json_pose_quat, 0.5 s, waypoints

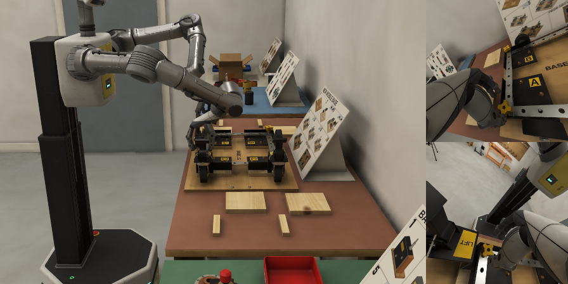R 538 -335 933, 0 0 -100, -95 32 0, 48, tips 13 19 134, 26 83 136, 7 83 136, -11 44 71. L 546 25 924, 0 0 -100, -89 -46 0, 49, tips 13 -18 134, 26 -84 135, 7 -83 136, -11 -43 71. Base. Camera 632 -1946 1508, -3 94 -33, 100 2 -2
{"right": {"position": [0.538, -0.335, 0.933], "rotation": [0.000, -0.583, 0.813, 0.001], "gripper": 0.048, "thumb": [0.013, 0.019, 0.134], "index": [0.026, 0.083, 0.136], "middle": [0.007, 0.083, 0.136], "ring": [-0.011, 0.044, 0.071]}, "left": {"position": [0.546, 0.025, 0.924], "rotation": [0.001, 0.854, -0.520, 0.000], "gripper": 0.049, "thumb": [0.013, -0.018, 0.134], "index": [0.026, -0.084, 0.135], "middle": [0.007, -0.083, 0.136], "ring": [-0.011, -0.043, 0.071]}, "base": [0.000, 0.000, 0.000]}

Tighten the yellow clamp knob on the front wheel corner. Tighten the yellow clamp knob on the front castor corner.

{"right": {"gripper": 0.047, "thumb": [0.013, 0.018, 0.134]}, "left": {"position": [0.546, 0.025, 0.905], "rotation": [0.000, 0.885, -0.465, 0.003], "thumb": [0.014, -0.018, 0.134], "ring": [-0.011, -0.044, 0.070]}}
